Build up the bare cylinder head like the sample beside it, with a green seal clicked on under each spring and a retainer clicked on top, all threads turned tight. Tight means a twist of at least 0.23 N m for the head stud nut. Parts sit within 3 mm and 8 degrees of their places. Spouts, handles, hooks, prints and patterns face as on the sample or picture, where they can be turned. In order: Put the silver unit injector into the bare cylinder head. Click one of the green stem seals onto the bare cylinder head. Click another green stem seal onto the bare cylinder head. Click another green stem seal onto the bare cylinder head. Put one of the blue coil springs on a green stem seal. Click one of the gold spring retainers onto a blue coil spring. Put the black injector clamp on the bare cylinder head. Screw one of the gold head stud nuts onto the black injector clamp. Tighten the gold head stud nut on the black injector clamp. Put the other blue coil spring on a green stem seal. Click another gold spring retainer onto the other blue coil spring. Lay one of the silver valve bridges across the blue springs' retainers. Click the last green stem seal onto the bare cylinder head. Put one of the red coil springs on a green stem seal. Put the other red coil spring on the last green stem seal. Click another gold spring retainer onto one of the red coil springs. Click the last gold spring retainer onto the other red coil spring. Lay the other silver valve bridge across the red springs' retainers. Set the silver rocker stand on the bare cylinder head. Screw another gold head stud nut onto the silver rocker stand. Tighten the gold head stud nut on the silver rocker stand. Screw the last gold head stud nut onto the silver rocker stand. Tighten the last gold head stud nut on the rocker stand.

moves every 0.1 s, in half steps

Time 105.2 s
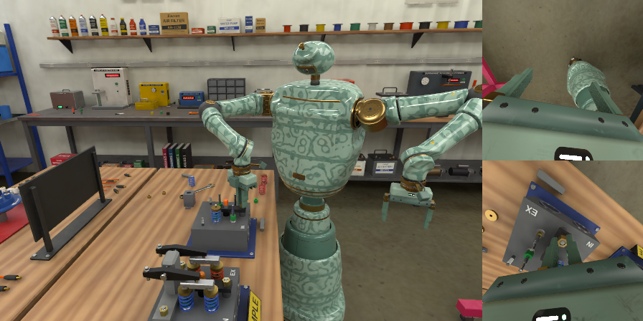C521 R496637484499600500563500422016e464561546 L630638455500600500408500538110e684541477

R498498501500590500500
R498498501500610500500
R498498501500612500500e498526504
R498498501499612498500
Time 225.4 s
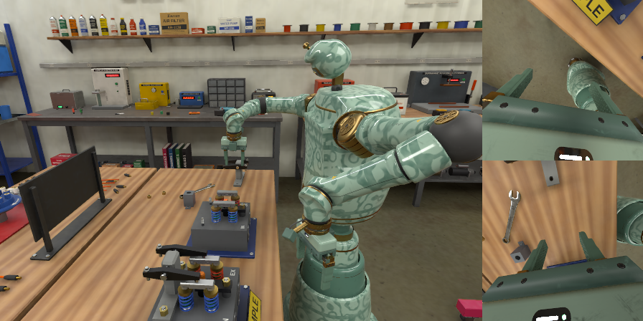C521 R489628567500600509599501489062e526567625 L541638400500600500469500595110e594541373

R511514613494500501500
R509516611493500500496
R509518611495502499500
R509518611496502500497
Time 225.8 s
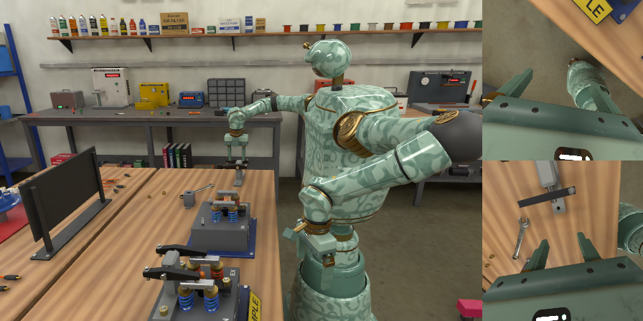C521 R491631591500600504599500488055e544567638 L541638400500600500469500595110e594541373

R508518610494502501500
R508520605494500501500
R508518589
R506516564
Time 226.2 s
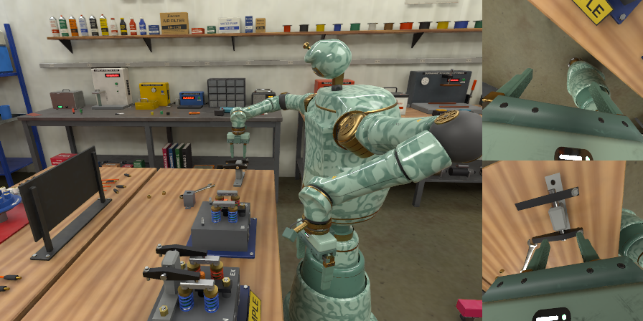C521 R493636612500600499599500488052e557566644 L541638400500600500469500595110e594541373

R502512538500502500500
R502510518
R500506507
R501504502
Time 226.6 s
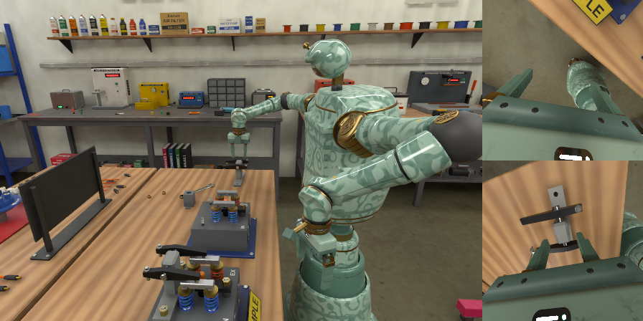C521 R493638618500600499599500487052e559566644 L541638400500600500469500595110e594541373

R500502500
hold
hold
hold
R500518500500500500496
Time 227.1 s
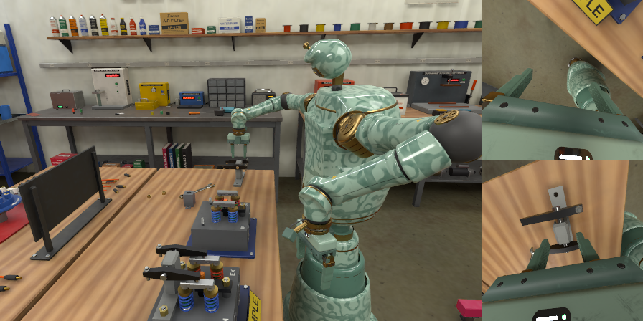C521 R493638618500600499599500487052e559566644 L541638400500600500469500595110e594541373

R501538502500500500491
R499554503
R499556503502500499500
R501548502
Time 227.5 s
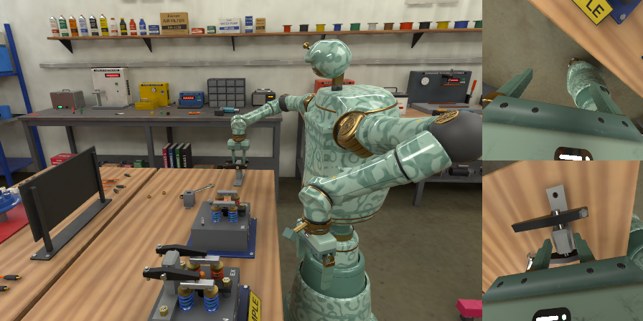C521 R493648618500600500599500488043e557569643 L541638400500600500469500595110e594541373

R501534502
R500516500
R500506500501500502497
hold
